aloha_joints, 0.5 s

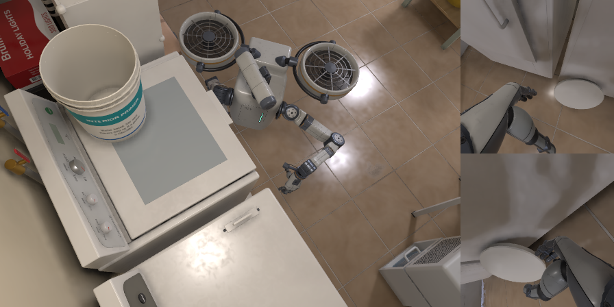R joints -44 18 -35 76 -137 -44 -93, 150 -86 198, 73 67 -9, 48 -60 -64, 61, tips 15 9 124, 21 84 125, 4 85 125, -12 85 122, -27 85 110. L joints 58 73 -41 115 91 -94 47, 362 241 538, -44 -26 -86, -89 -2 45, 96, tips 15 12 123, 21 -106 124, 4 -106 125, -13 -107 122, -28 -104 102. Torso joints 97. Camera 940 -81 2167, -37 1 -93, -23 97 10
[1.013, 1.269, -0.717, 2.003, 1.596, -1.649, 0.825, 1.00, 0.015, 0.012, 0.123, 0.021, -0.106, 0.124, 0.004, -0.106, 0.125, -0.013, -0.107, 0.122, -0.028, -0.104, 0.102, -0.773, 0.313, -0.608, 1.327, -2.396, -0.773, -1.620, 0.63, 0.015, 0.009, 0.124, 0.021, 0.084, 0.125, 0.004, 0.085, 0.125, -0.012, 0.085, 0.122, -0.027, 0.085, 0.110, 0.097]

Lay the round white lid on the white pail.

[1.012, 1.269, -0.717, 2.003, 1.596, -1.647, 0.825, 1.00, 0.015, 0.012, 0.123, 0.021, -0.106, 0.124, 0.004, -0.106, 0.125, -0.013, -0.107, 0.122, -0.028, -0.104, 0.102, -0.392, 0.261, -0.719, 0.823, -2.498, -0.904, -1.443, 0.56, 0.014, 0.012, 0.124, 0.021, 0.081, 0.126, 0.004, 0.082, 0.125, -0.012, 0.082, 0.122, -0.028, 0.084, 0.110, 0.097]
